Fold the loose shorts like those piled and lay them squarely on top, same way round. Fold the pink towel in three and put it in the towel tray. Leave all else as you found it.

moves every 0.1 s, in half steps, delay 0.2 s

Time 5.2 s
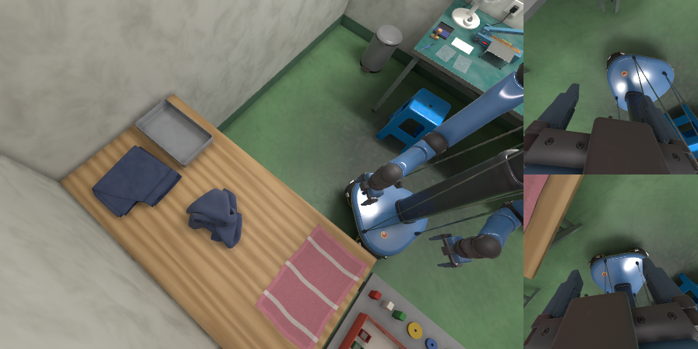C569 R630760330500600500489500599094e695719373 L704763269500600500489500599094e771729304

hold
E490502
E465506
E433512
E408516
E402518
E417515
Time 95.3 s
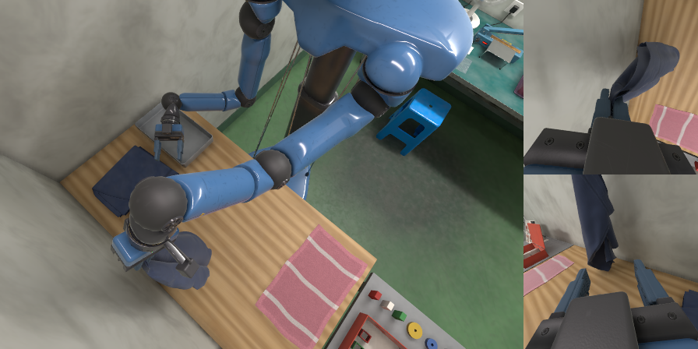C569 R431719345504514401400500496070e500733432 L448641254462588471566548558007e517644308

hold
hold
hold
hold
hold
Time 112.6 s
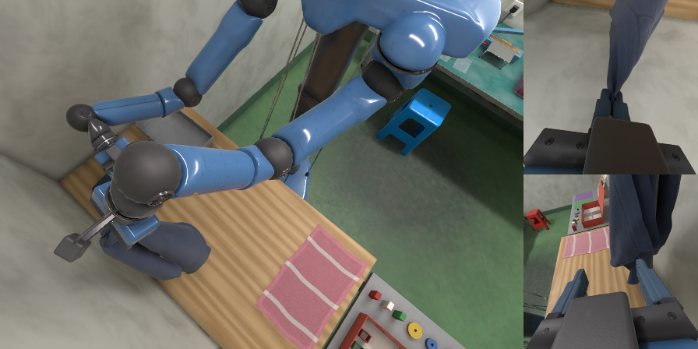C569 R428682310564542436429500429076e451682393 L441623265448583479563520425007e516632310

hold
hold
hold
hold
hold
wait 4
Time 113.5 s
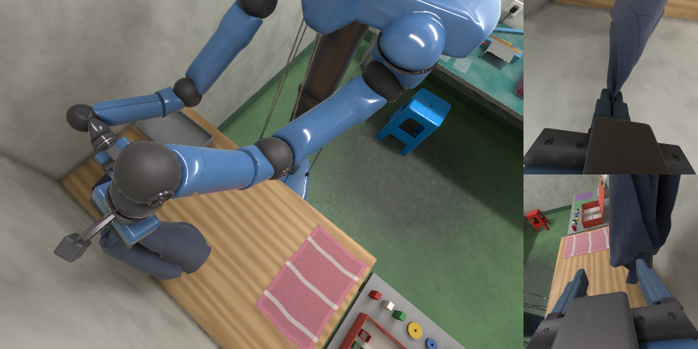C569 R428682310564542436429500429076e451682393 L441623265448583479563520425007e516632310

hold
hold
hold
hold
hold
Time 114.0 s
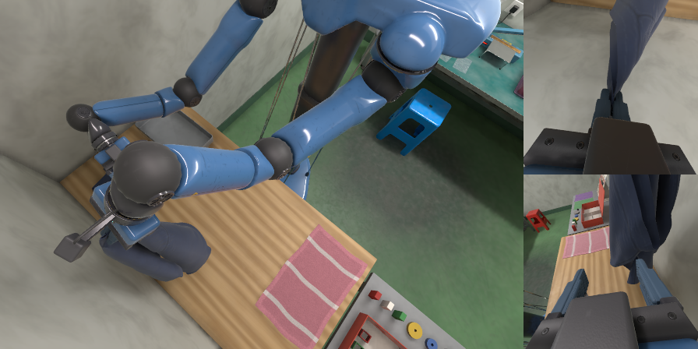C569 R428682310564542436429500429076e451682393 L441623265448583479563520425007e516632310

hold
hold
hold
hold
hold
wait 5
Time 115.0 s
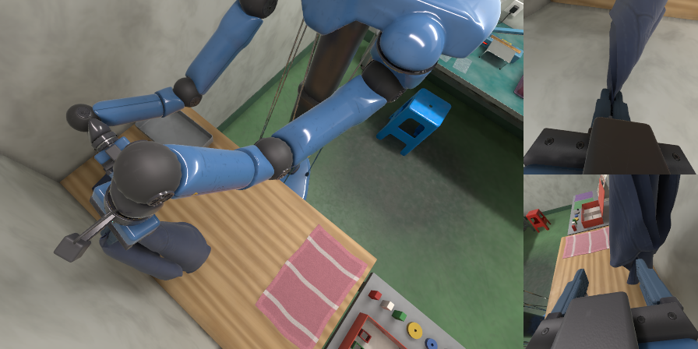C569 R428682310564542436429500429076e451682393 L441623265448583479563520425007e516632310

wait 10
R500498503
R500500503 L501498504
R500502506 L501500507503500500500
R500504506499498498500 L499502508507500499500
R498504507 L501502510510500499500
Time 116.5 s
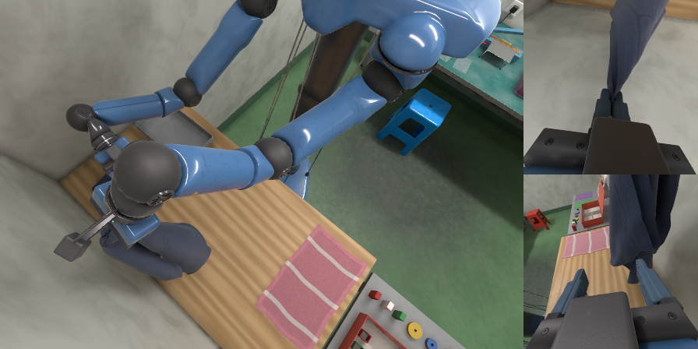C569 R427682310564542436430500429076e451682393 L441623265448583480563521425007e516632310

R497506508 L499504514510500499500
R496508511500498500500 L498506515513500499500
R496510514500496500500 L497506518514502498500
R495510515499496498500 L499506520517502498500
R495510515 L497508521517500498500
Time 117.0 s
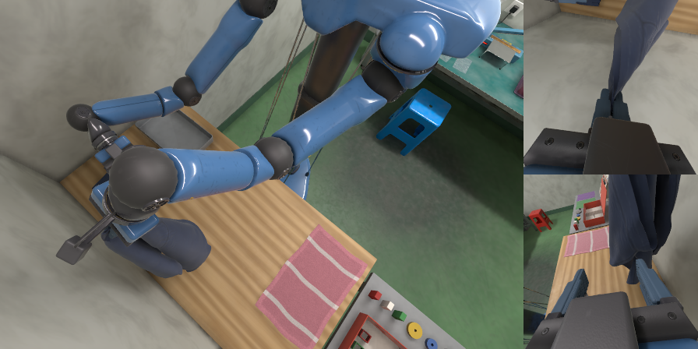C569 R426684312566542437431500428076e450682394 L440625268449585488563528428007e516631310

R495512515499498498500 L497508521517500498500
R495512515497496500500 L496508522517500498500
R495512515 L497508521517500498500
R493510514500498500500 L497508521519500497500
R495512515500496500500 L497506521517502498500
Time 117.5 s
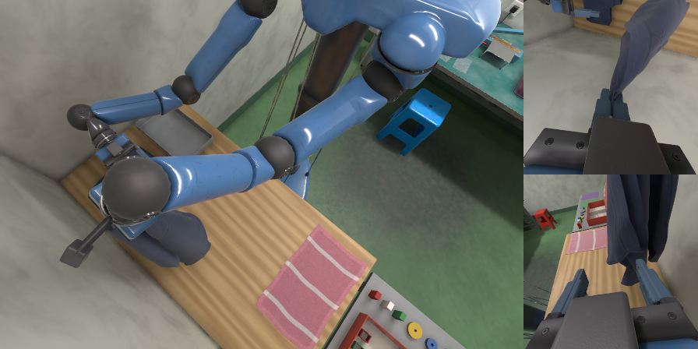C569 R425688316568540439433500426076e449683396 L439628274451587502564538433007e516629309

R495512515499496498500 L497506521518502500500
R495512515 L496508520518500500500
R496510514500496500500 L497506518517500498500
R496512514500496500500 L497506521519500497500
R493512514499498498500 L497506521517500498500
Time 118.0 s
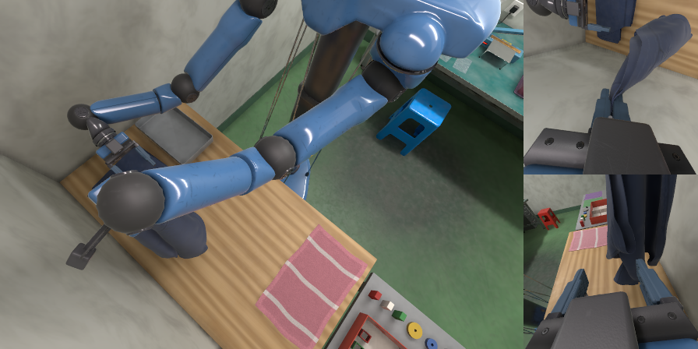C569 R423691320570539440435500424076e448683397 L437631279452586518564548440007e517628308

R495512515499498498500 L497508518517500498500
R496510514499496498500 L497508518517500498500
R496508511 L499504517513502499500
R497506508500498500500 L499504514511502498500
R497506508 L499502511510500499500
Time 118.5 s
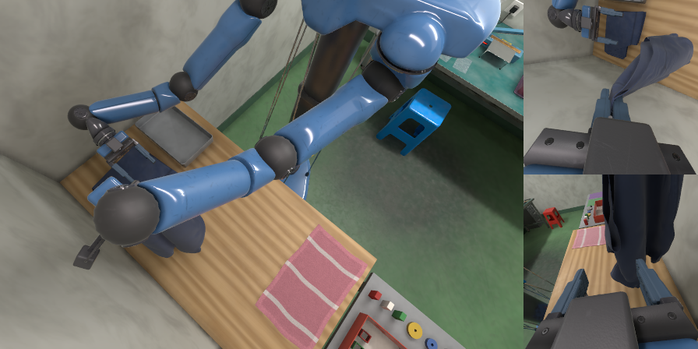C569 R421695323573537442438500422076e447682398 L436633284454583531565555448007e517627308

R498504507 L499500508508500501500
R500502506 L501500507
R501500504500498500500 L501498504503500500500
R501500502
L501498502
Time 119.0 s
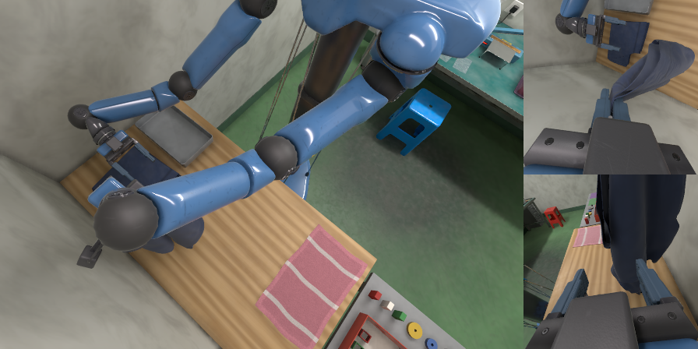C569 R420696325573537443438500421076e446682399 L436635286455581537565559451007e517626307

L501498502
hold
hold
hold
R501498502
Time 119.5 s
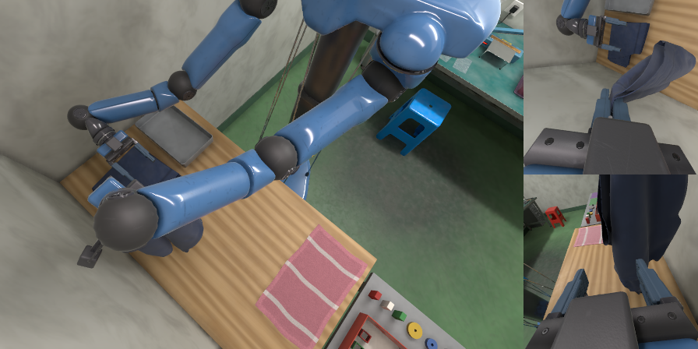C569 R420696325573537443439500421076e446681399 L436635286455581538565559452007e517626307

hold
L503496503
hold
hold
hold
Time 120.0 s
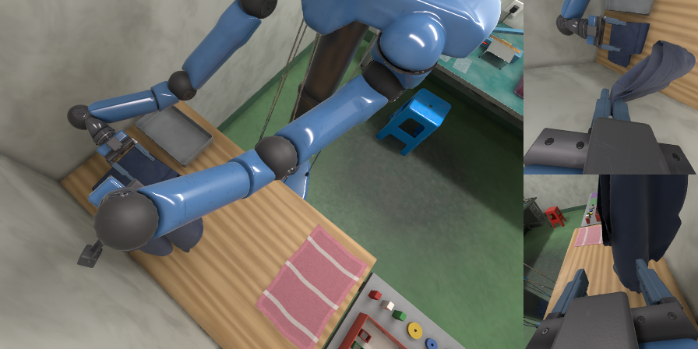C569 R420696325573537443439500421076e446681399 L436634287455581537565559452007e517627308

hold
hold
hold
hold
hold
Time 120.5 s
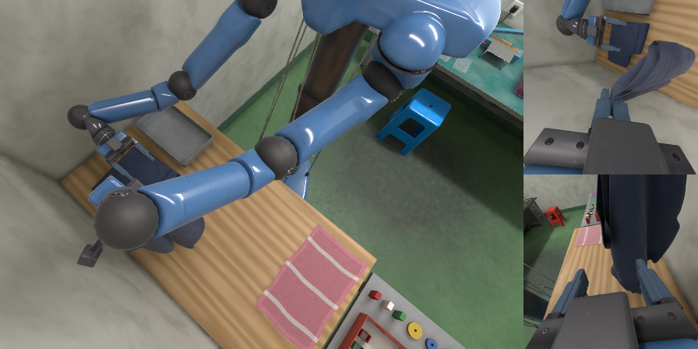C569 R420696325573537443439500421076e446681399 L436634287455581537565559452007e517627308

hold
hold
hold
hold
hold
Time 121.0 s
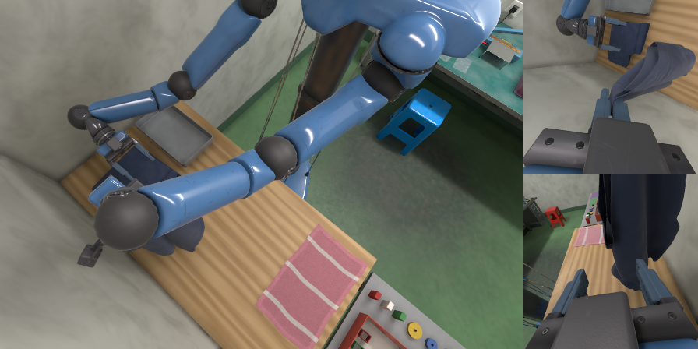C569 R420696325573537443439500421076e446681399 L436634287455581537565559452007e517627308

hold
hold
hold
hold
hold
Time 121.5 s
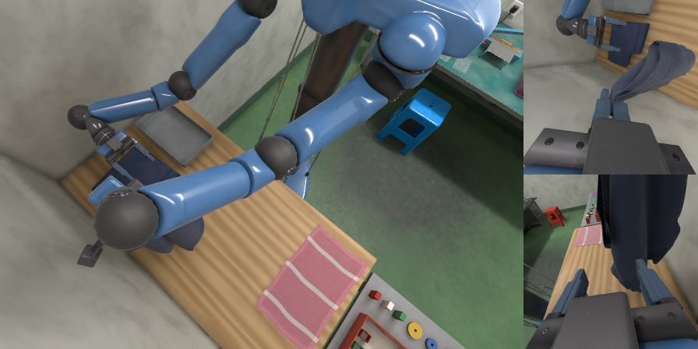C569 R420696325573537443439500421076e446681399 L436634287455581537565559452007e517627308

hold
hold
hold
hold
hold
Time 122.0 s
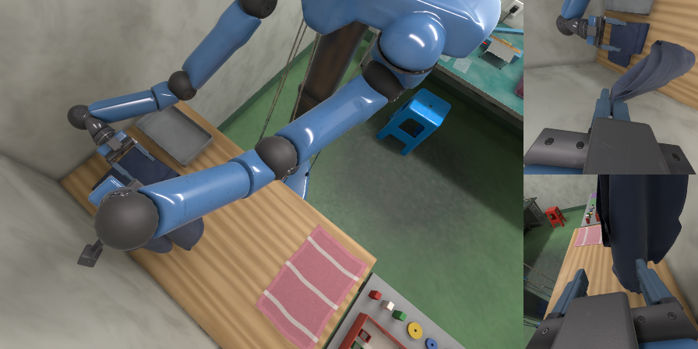C569 R420696325573537443439500421076e446681399 L436634287455581537565559452007e517627308

hold
hold
hold
hold
hold
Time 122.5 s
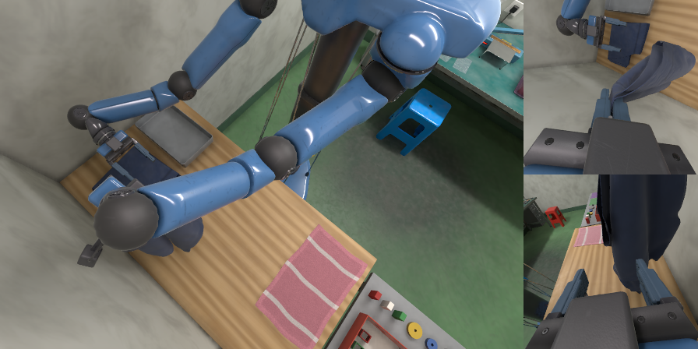C569 R420696325573537443439500421076e446681399 L436634287455581537565559452007e517627308

hold
hold
hold
hold
hold
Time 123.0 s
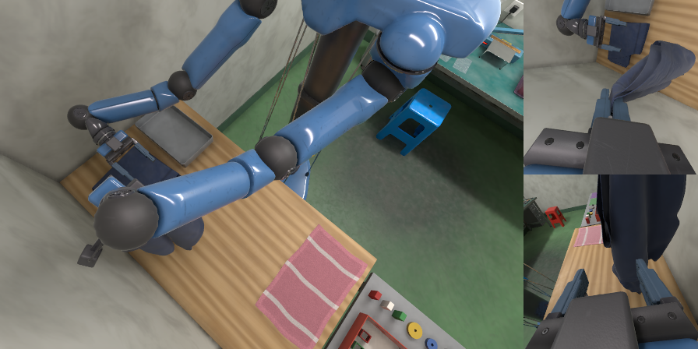C569 R420696325573537443439500421076e446681399 L436634287455581537565559452007e517627308

hold
hold
hold
hold
hold
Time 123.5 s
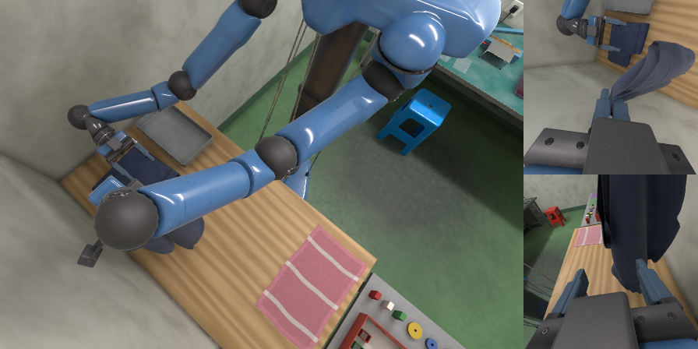C569 R420696325573537443439500421076e446681399 L436634287455581537565559452007e517627308

hold
hold
hold
hold
hold
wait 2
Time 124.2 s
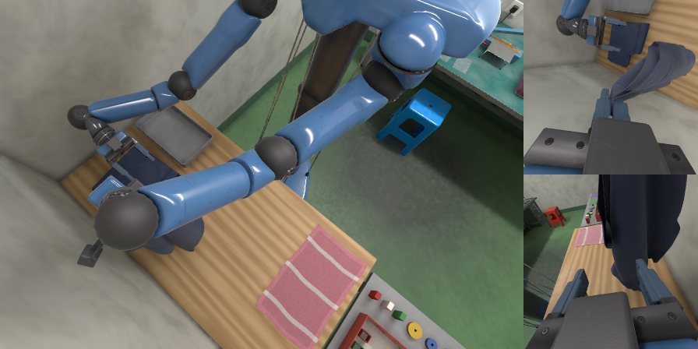C569 R420696325573537443439500421076e446681399 L436634287455581537565559452007e517627308

hold
hold
hold
hold
hold
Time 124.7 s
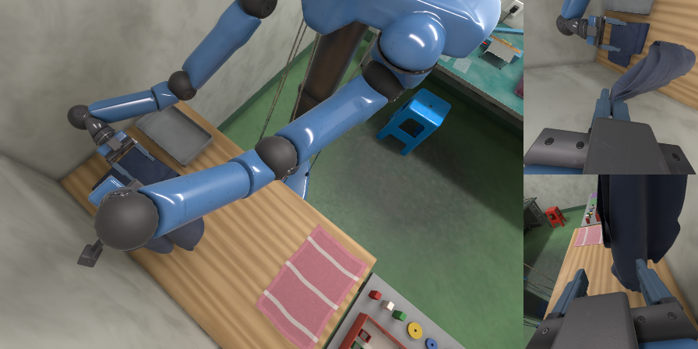C569 R420696325573537443439500421076e446681399 L436634287455581537565559452007e517627308

hold
hold
hold
hold
hold
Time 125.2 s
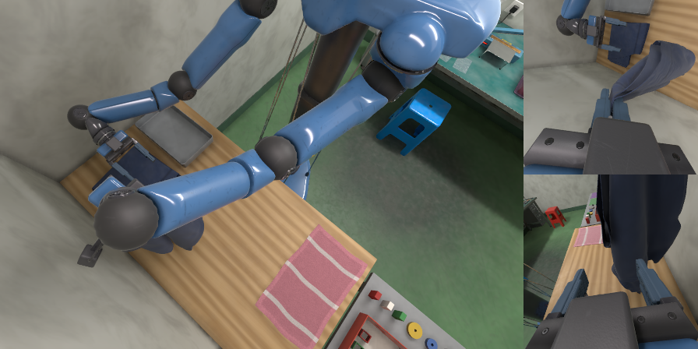C569 R420696325573537443439500421076e446681399 L436634287455581537565559452007e517627308

hold
hold
hold
hold
hold
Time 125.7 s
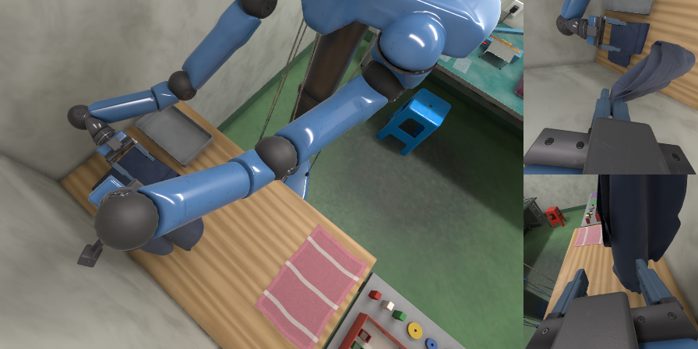C569 R420696325573537443439500421076e446681399 L436634287455581537565559452007e517627308

hold
hold
hold
hold
hold
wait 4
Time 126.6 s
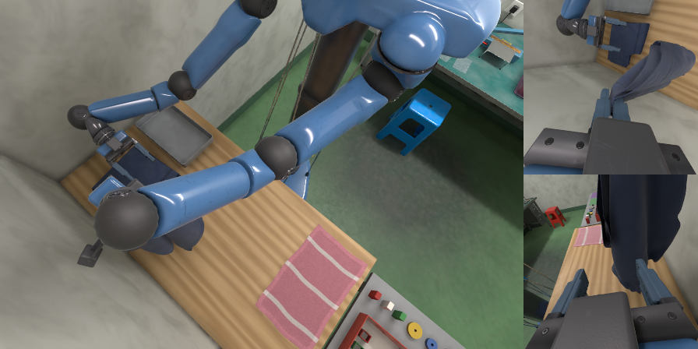C569 R420696325573537443439500421076e446681399 L436634287455581537565559452007e517627308

hold
hold
hold
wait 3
R507500496500502500497
R516500491
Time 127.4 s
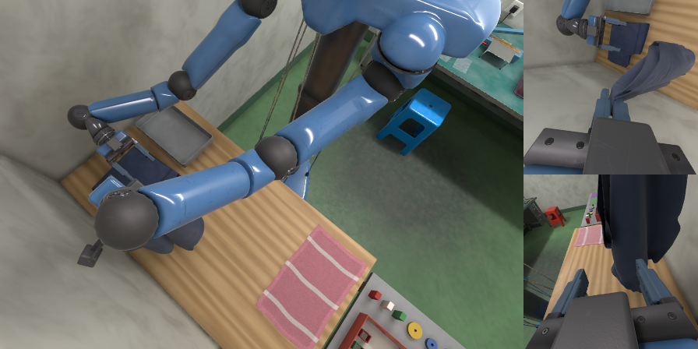C569 R420696325573537443439500421076e446681399 L436634287455581537565559452007e517627308

R531500484500502497500
R544502475502502496483
R553504470500504494500
R555504468500506494487
R550506467502506496500
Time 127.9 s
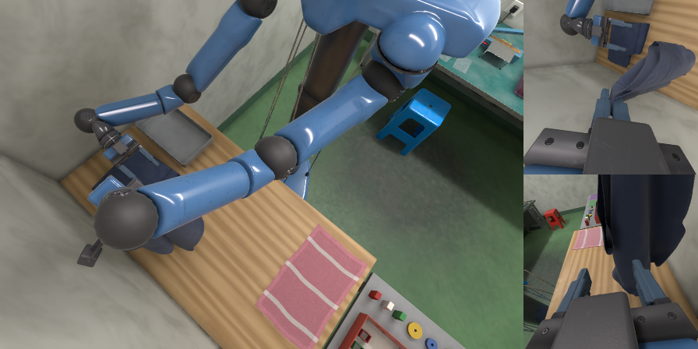C569 R426697321573537442437502422059e450685398 L436634287455581537565559452007e517627308

R546508468502504496500
R540510470
R534510473500500497500
R533510474
R531514475
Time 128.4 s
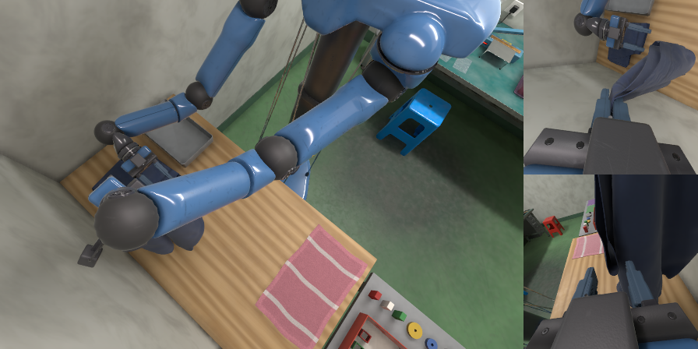C569 R439699313572535440435505425046e459692397 L436634287455581537565559452007e517627308

R527514479
R519510486
R513506491
R509504495
hold
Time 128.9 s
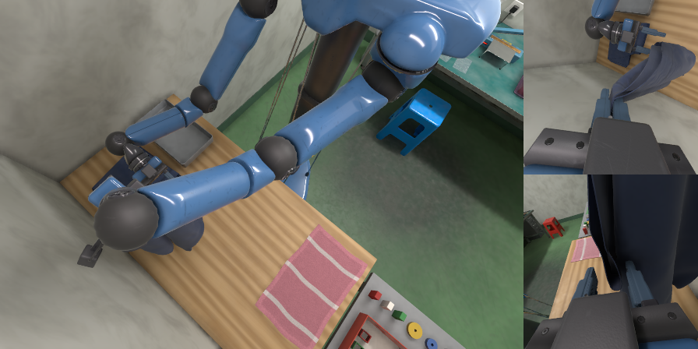C569 R447703306572534440435506425046e463693395 L436634287455581537565559452007e517627308

hold
hold
hold
hold
hold
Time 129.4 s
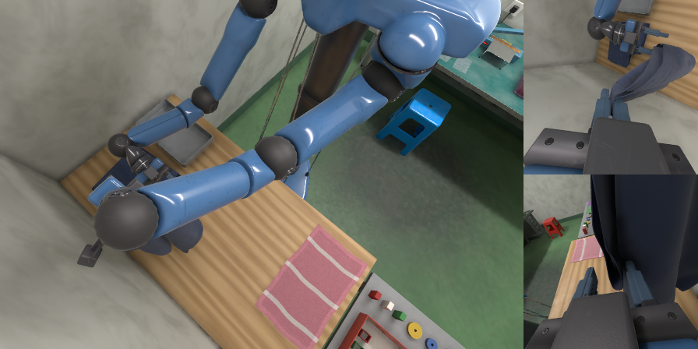C569 R448703305572534440435506425046e464693394 L436634287455581537565559452007e517627308

R501498502
hold
R501498502
hold
hold
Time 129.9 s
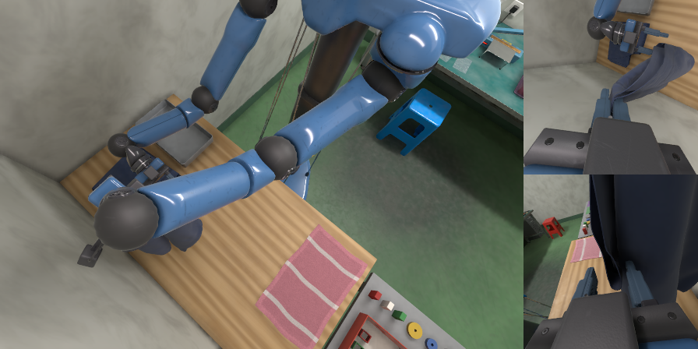C569 R448703305572534440435506425046e464693394 L436634287455581537565559452007e517627308

hold
hold
hold
hold
hold
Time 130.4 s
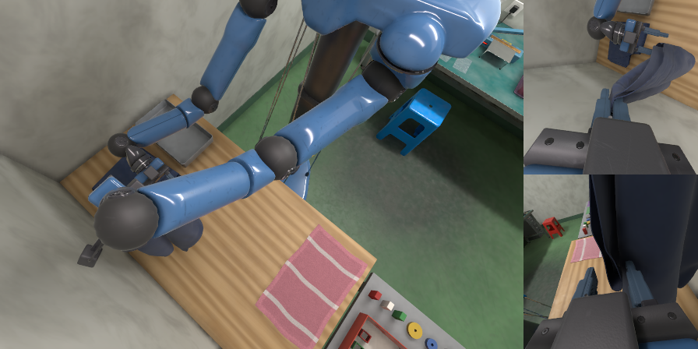C569 R448703305572534440435506425046e464694394 L436634287455581538565559452007e517627308

hold
hold
hold
hold
hold
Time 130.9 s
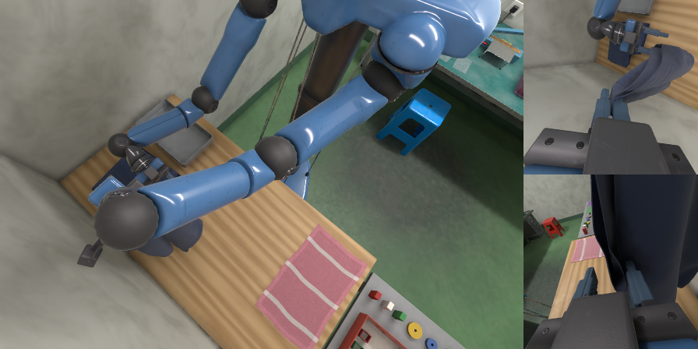C569 R448703305572534440435506425046e464694394 L436634287455581537565559452007e517627308

hold
hold
hold
hold
hold
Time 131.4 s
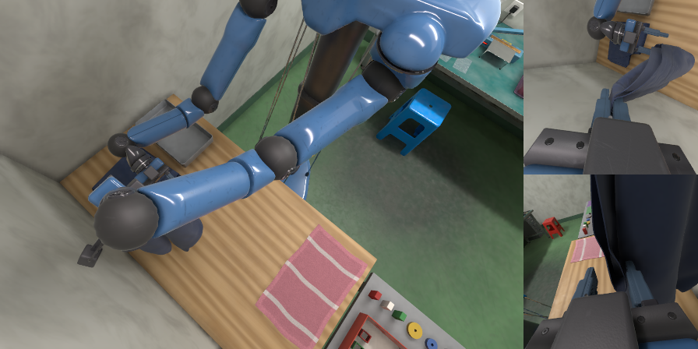C569 R448703305572534440435506425046e464694394 L436634287455581537565559452007e517627308

hold
hold
hold
hold
hold
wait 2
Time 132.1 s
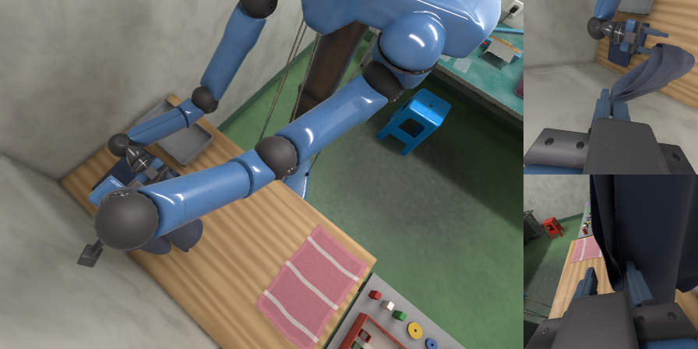C569 R448703305572534440435506425046e464694394 L436634287455581537565559452007e517627308

hold
hold
hold
hold
hold
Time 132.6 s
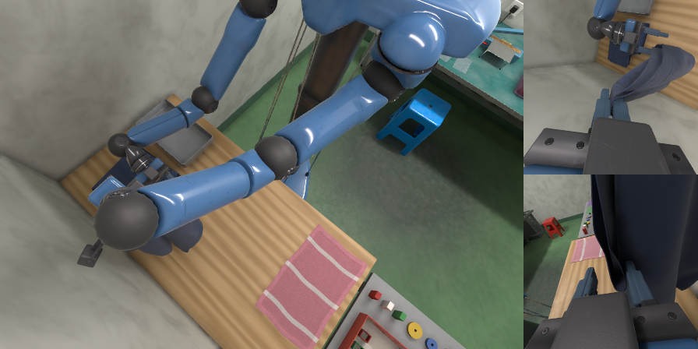C569 R448703305572534440435506425046e464694394 L436634287455581537565559452007e517627308

hold
hold
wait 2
R506500498500500500488
R510502494500500500460
R509500495500500500460
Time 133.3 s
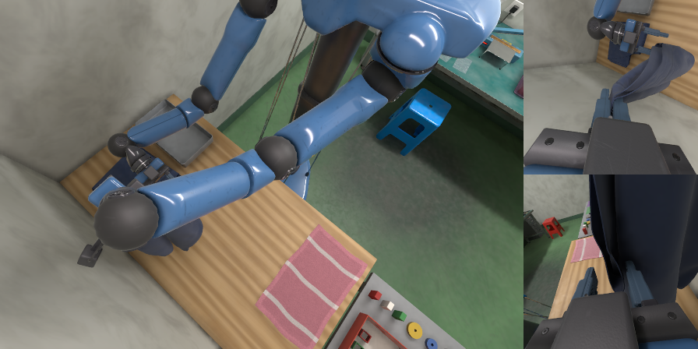C569 R448703305572534440435506425046e464694394 L436634287455581537565559452007e517627308

R504500499500500500460
hold
R500498500500500500470
R500498500
hold
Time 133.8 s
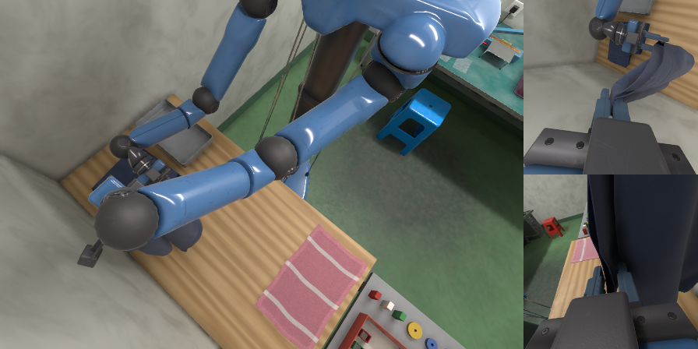C569 R450704304572534440435506425016e465694394 L436634287455581538565559452007e517627308

hold
hold
hold
hold
hold
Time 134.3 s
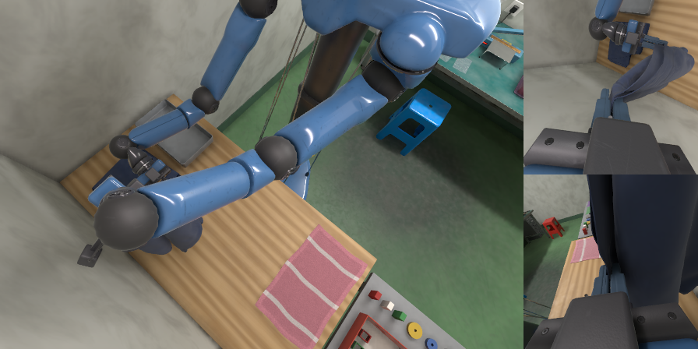C569 R449703304572534440435506424006e464694394 L436634287455581538565559452007e517627308

hold
hold
hold
hold
hold
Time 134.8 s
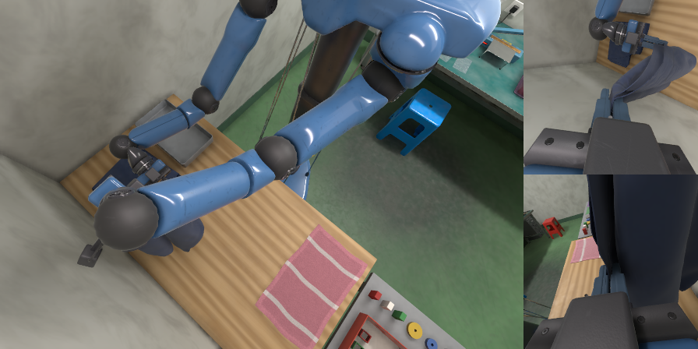C569 R449703304572534440435506424006e464694394 L436634287455581537565559452007e517627308

hold
hold
hold
hold
hold
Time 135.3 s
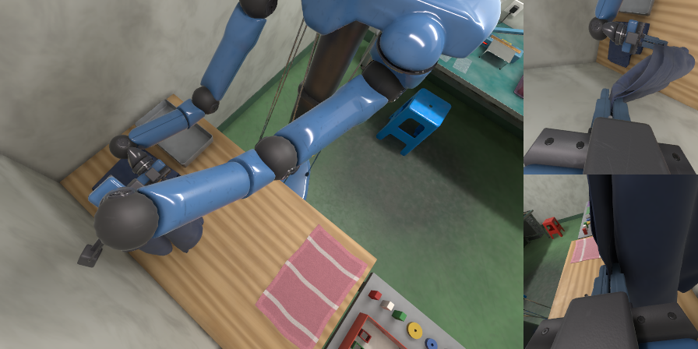C569 R449703304572534440435506424006e464694394 L436634287455581537565559452007e517627308

hold
hold
hold
hold
hold
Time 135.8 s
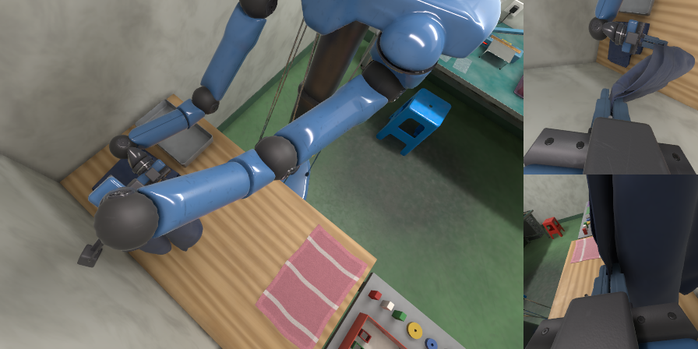C569 R449703304572534440435506424006e464694394 L436634287455581537565559452007e517627308

hold
hold
hold
hold
hold
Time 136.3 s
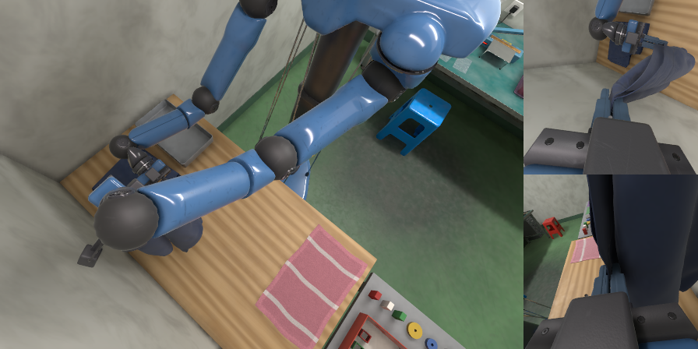C569 R449703304572534440435506424006e464694394 L436634287455581537565559452007e517627308

hold
hold
hold
hold
hold
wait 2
